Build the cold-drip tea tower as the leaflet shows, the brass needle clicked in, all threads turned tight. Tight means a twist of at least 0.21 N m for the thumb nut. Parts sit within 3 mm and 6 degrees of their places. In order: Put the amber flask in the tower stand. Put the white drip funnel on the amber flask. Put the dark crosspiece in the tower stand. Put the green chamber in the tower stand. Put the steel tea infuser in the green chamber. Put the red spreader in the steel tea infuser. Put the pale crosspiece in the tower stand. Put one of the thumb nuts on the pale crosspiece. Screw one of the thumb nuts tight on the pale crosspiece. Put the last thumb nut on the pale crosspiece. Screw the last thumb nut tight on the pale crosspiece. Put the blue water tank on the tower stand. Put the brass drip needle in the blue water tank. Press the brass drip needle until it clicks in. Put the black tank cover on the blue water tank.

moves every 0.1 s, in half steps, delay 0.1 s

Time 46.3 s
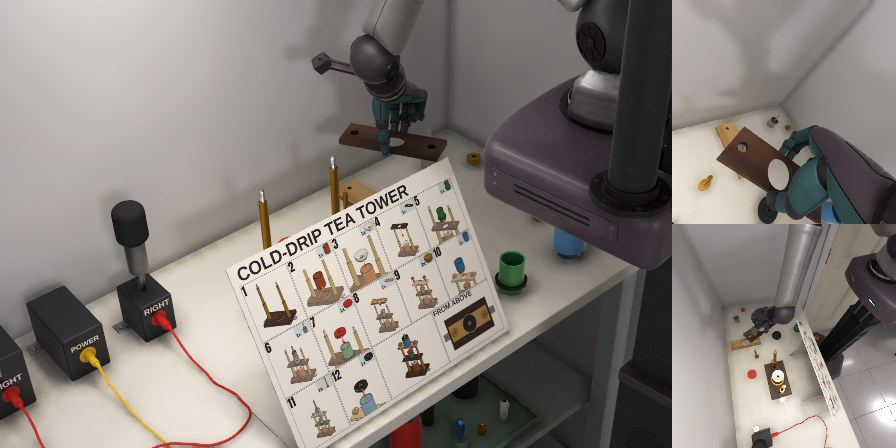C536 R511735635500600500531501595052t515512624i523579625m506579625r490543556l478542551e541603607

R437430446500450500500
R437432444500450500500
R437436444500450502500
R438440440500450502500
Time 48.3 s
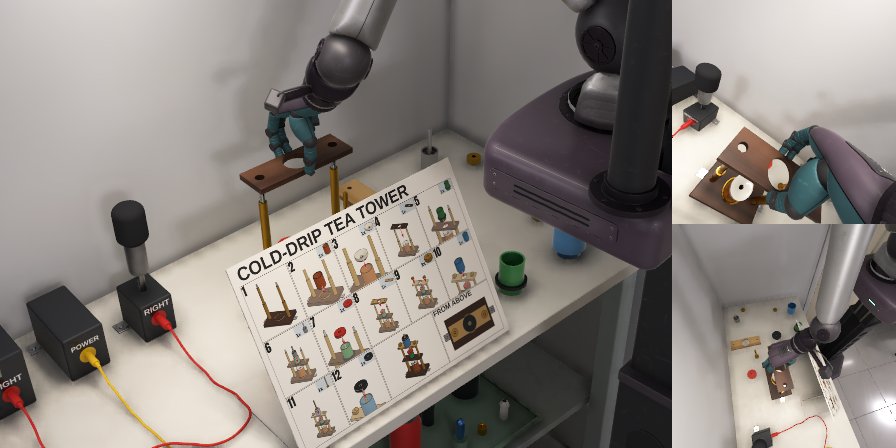C536 R475721596500600500437500578052t515512624i523579625m506579625r490543556l478542551e534592593

hold
hold
hold
hold
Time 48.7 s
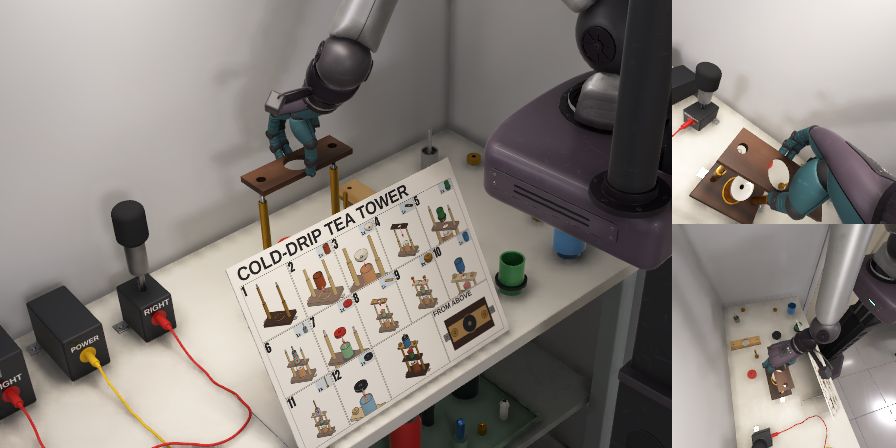C536 R475722596500600500437500578051t513513624i523579625m506579625r490543556l478542551e534593593

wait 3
R504498503
Rt505543487m500478493
hold
R504498501
hold
hold
R504500501
R502504498502502500500
R502510498
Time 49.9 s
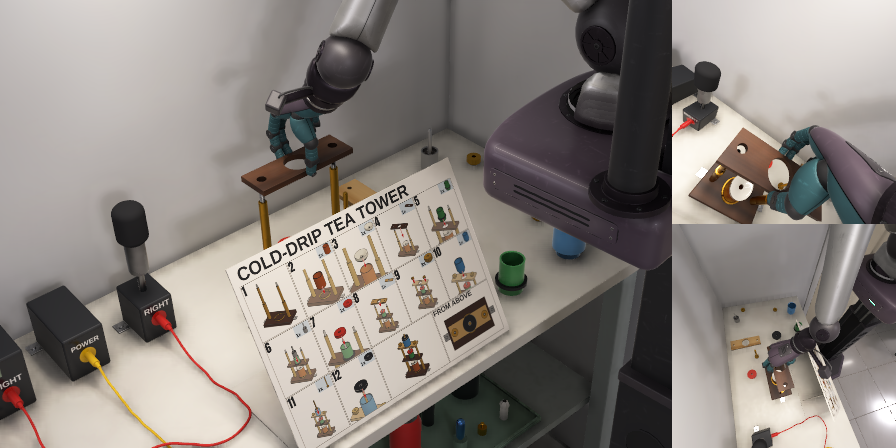C536 R476722597500600500437500578051t514512624i523579625m507579625r490543556l478542551e534593593

R500512498
R502514500500502502500t506544487
R502514500
R504514501
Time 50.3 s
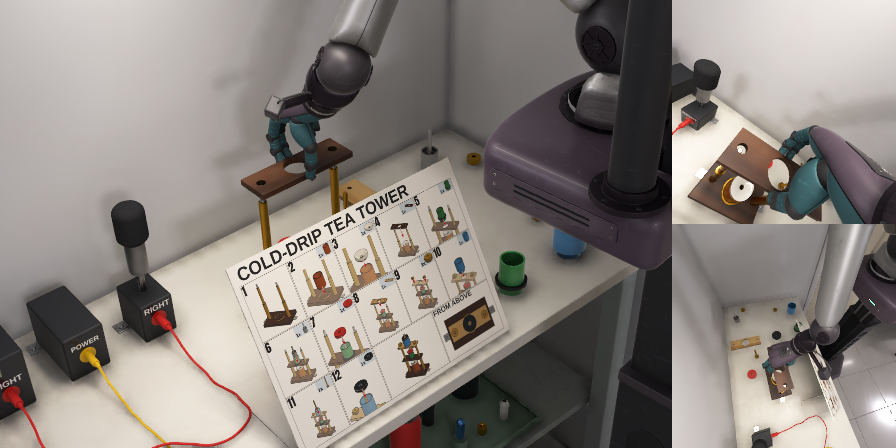C536 R475724596500600500438500579052t514512624i523579625m507579625r490543556l478542551e533595594

R504514501
R504514501
R502514500
R502514500
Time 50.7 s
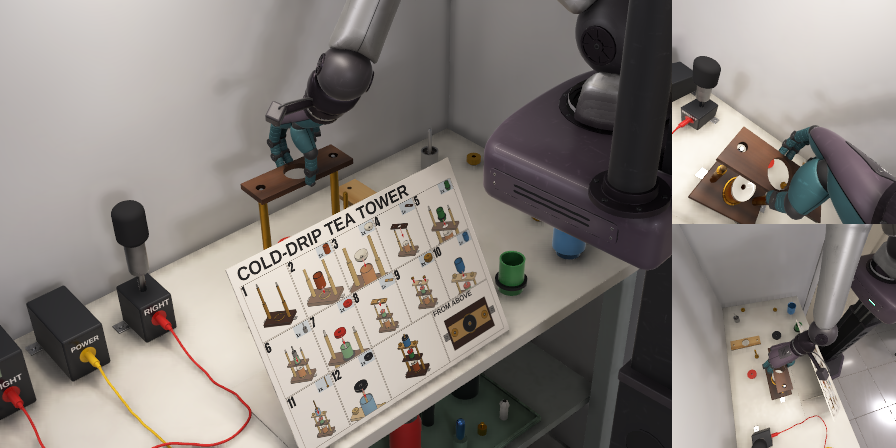C536 R475727597499600500438500579052t515512624i523579625m507579625r490543556l478542551e532597595

R502514498
R504514499
R502514498
R502514500
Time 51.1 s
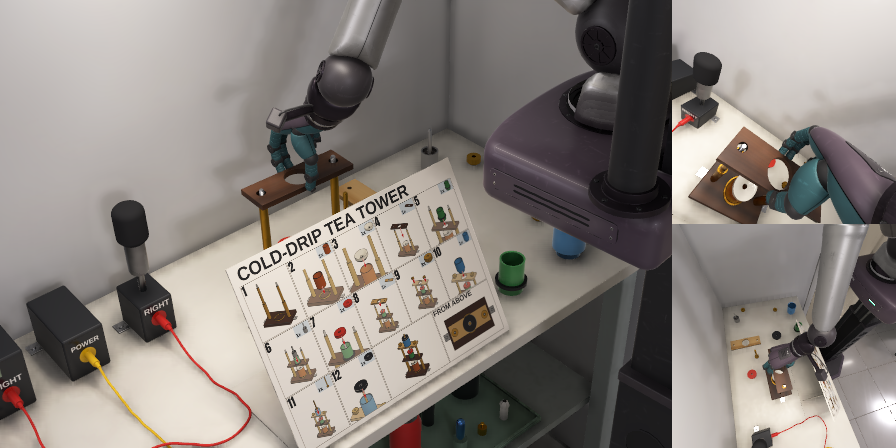C536 R475729596499600500438500579052t515512624i523579625m507579625r490543556l478542551e531599596

R502514500e494518511
R504514501e496518511
R502514500e494518509
R502514500e495516507
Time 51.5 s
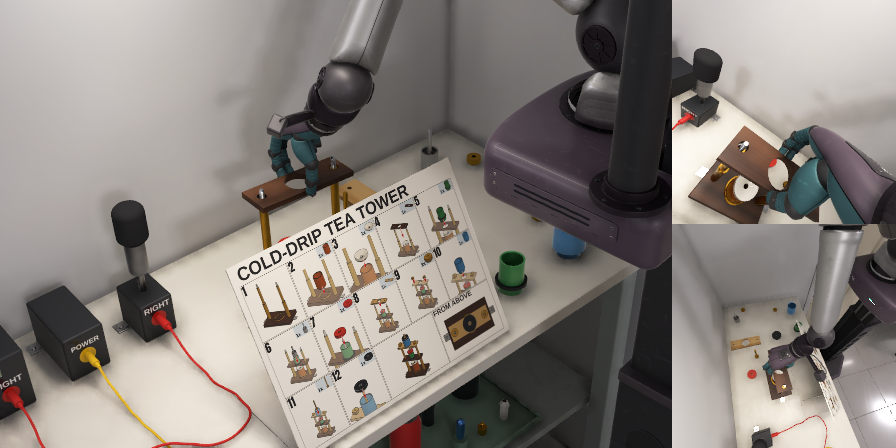C536 R475731597499600500438500579052t515512624i523579625m507579625r490543556l478542551e530602597

hold
hold
hold
hold
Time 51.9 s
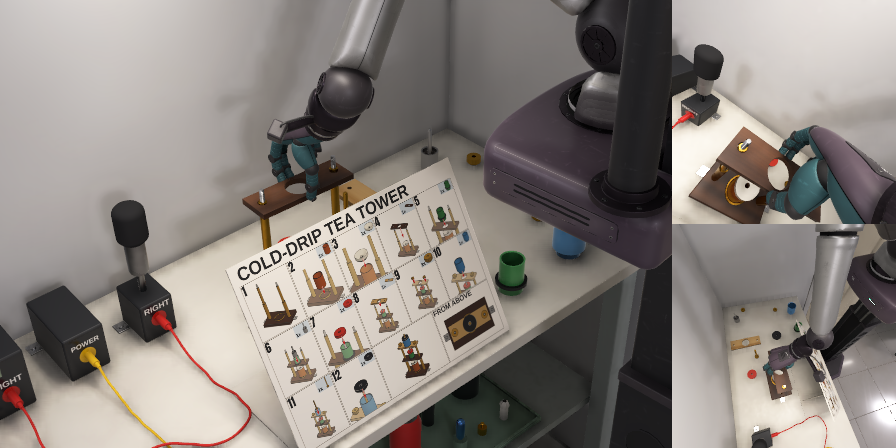C536 R475733597499600500438500579052t515512624i523579625m507579625r490543556l478542551e529603598

hold
R502514500
R502530500
R502552498
R502568498
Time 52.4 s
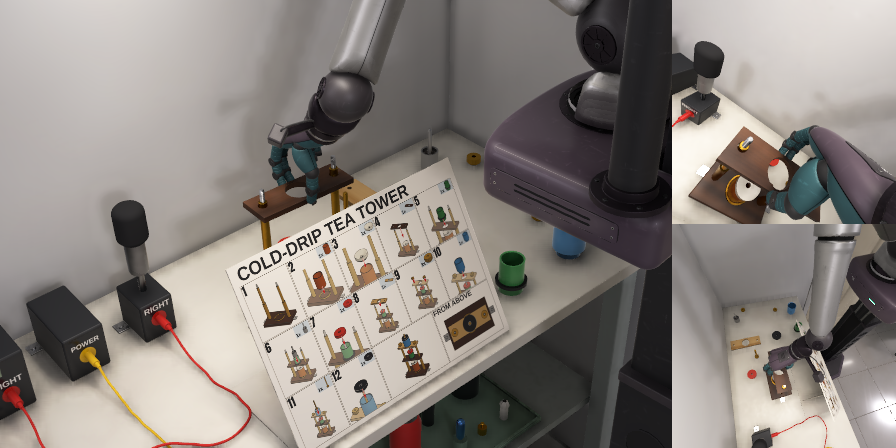C536 R475737597499600500438500579052t515512624i523579625m507579625r490543556l478542551e528607599

R504578499
R504582501
R504580499e480580519
R502574498
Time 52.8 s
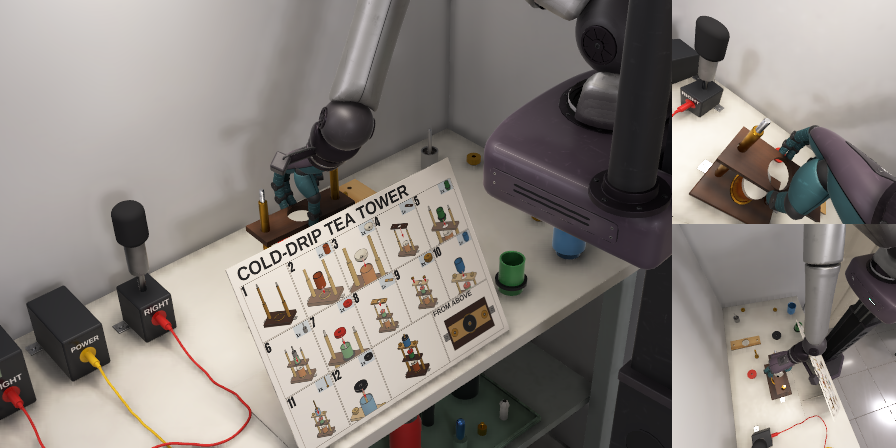C536 R475750597499600500438500579052t515512624i523579625m507579625r490543556l478542551e524618602

R502560498
R502544498
R502526500
hold
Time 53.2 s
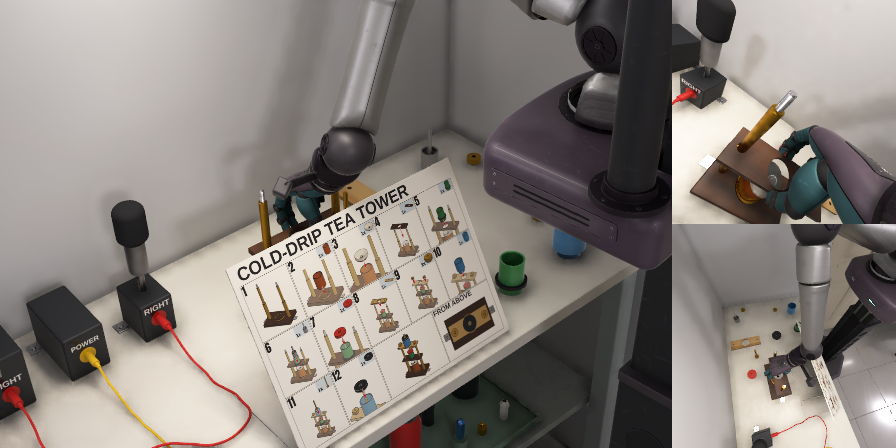C536 R475758596499600500438500579052t515512624i523579625m507579625r490543556l478542551e522627603

R504504501
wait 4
Rt503523496i499488498m499488497
Rt499500500i500499500m500499500
Rt500498500i500502500m500502500
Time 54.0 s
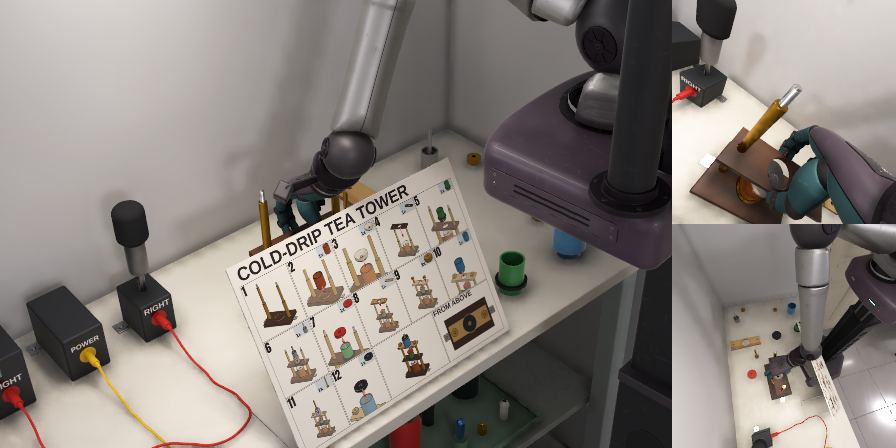C536 R475758597499600500438499579053t515511624i523579625m507579625r490543556l478542551e522627603

Rt500496500i500504500m500504500
R502500498t500490499i500510500m500510500r500499502l500499501
Rt500492500i500511500m500510500r500500504l501497503
Rt500497500i500505500m500505500r500499504l501498505
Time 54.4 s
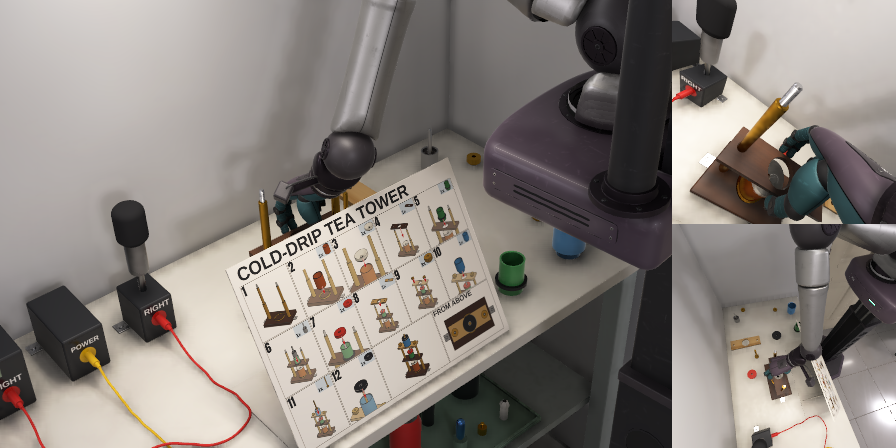C536 R475759596499600500438500579071t515503624i524589625m507588625r490542558l478540552e522627603

Rt500502500i500499500m499500500r500497504
Rt500503500m499498500r500498504l500500502
Rt500502500r500499505l500501503
R502488500
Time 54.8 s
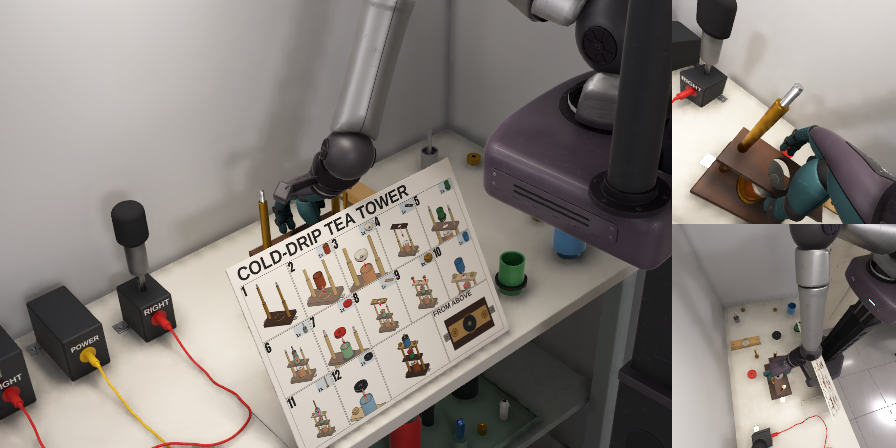C536 R475759596499600500438500579069t515505624i524588625m506588625r490540563l478539556e522627603

R502472500t500501500r500500502l500500503
R501446496500502500500r500500501
R498422491502506500500
R495404481502512502500e511418476
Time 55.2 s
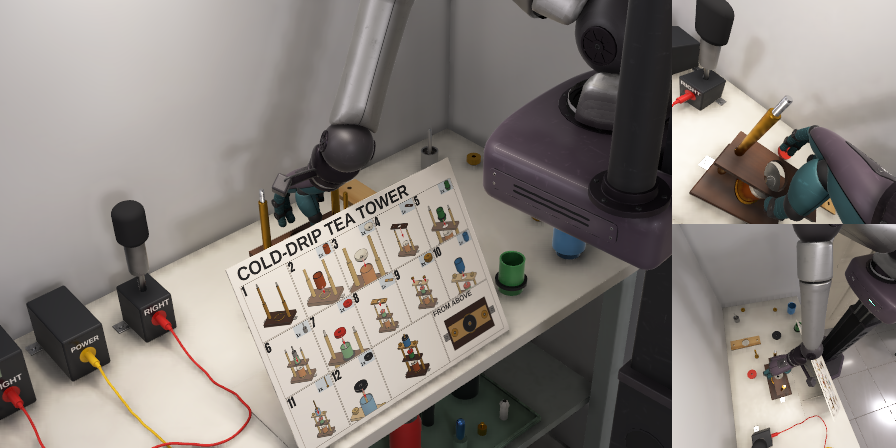C536 R475752596499600500439499579068t515505624i524588625m506588625r490540566l478539559e523621602

R497394471502522502500e512414468
R508394467501530504500
R522402467501536504500
R542412473501542506500
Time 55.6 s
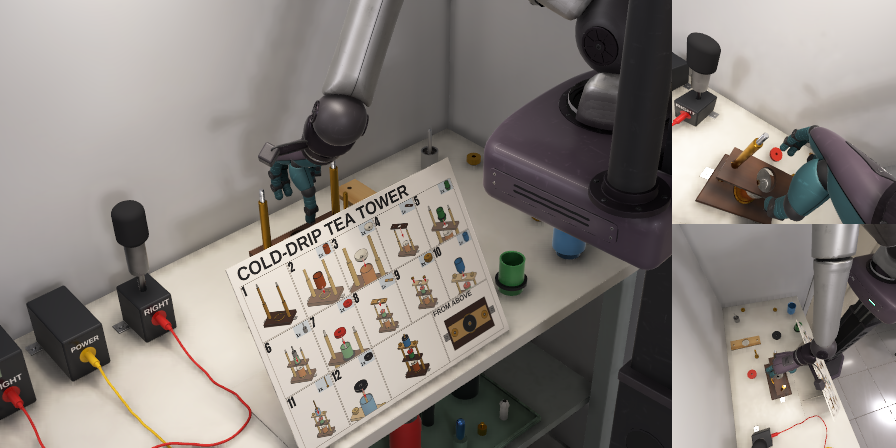C536 R475736592497600501451497587068t515505624i524588625m506588625r490540566l478539559e525608596

R559422480501546506500
R572430487501550508500
R583438493502552509500
R588446498502552509500
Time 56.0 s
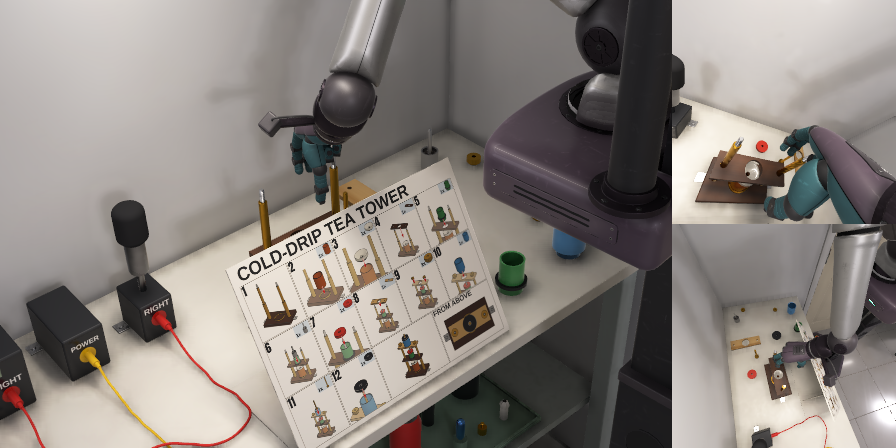C536 R485724589493600503475495597068t515505624i524588625m506588625r490540566l478539559e529598593

R593456503502552509500
R596464507503552507500
R602470510505552507500e528476505
R603476513505552507500
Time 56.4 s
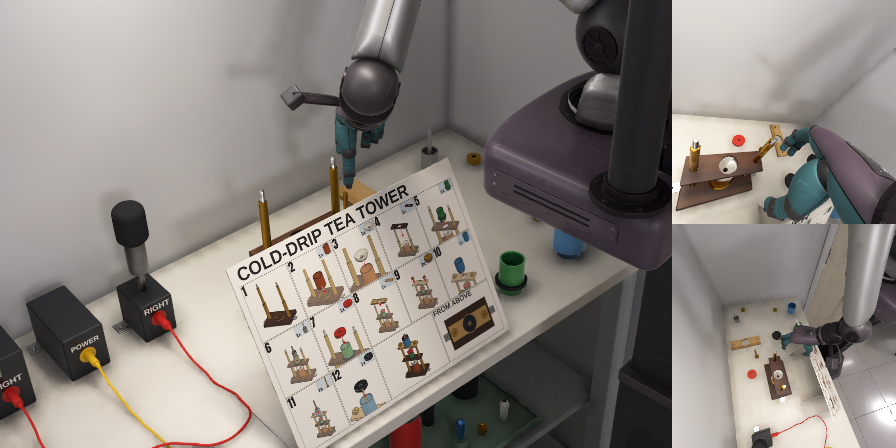C536 R499718590490599507504493600068t515505624i524588625m506588625r490540566l478539559e533593592

R604484511505552507500
R605490513505552507500
R606496511507552507500
R608504512507552507500
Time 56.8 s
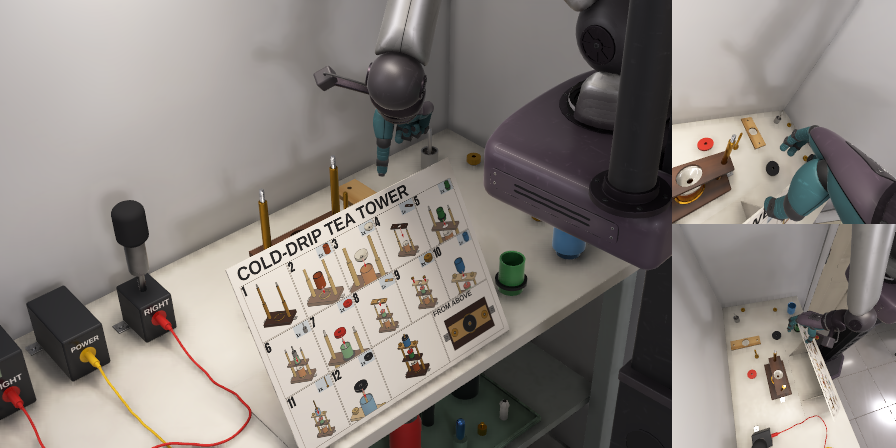C536 R515716592489599513532491594068t515505624i524588625m506588625r490540566l478539559e537591593

R606512511509552508500
R604522511507552507500
R602532510509550506500
R602546509509550508500e490562545
